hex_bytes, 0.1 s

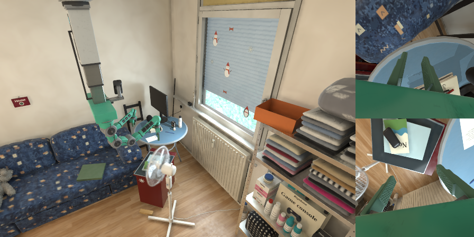R -255 1276 1842, -1 100 1, -24 -1 97, 104. L -643 1378 2272, -11 98 14, 34 -9 94, 35. Base. Camera 2196, -1 49 87, 100 2 0

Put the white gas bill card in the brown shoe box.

80080080080080080000078B8248027C9844984C01800800800
